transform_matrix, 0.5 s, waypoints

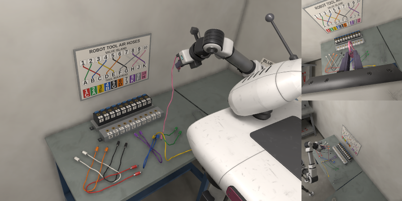R 584 -12 548, 69 3 -73, 5 -100 0, 12. Base. Camera -142 542 1025, 69 -41 -60, -47 -88 6
matrix: 0.727 0.048 0.685 0.584 0.038 -0.999 0.029 -0.012 0.686 0.005 -0.728 0.548; gripper: 0.012
base: 0.000 0.000 0.000

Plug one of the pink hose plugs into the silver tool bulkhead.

matrix: 0.726 0.047 0.686 0.584 0.038 -0.999 0.029 -0.012 0.686 0.005 -0.727 0.548; gripper: 0.000
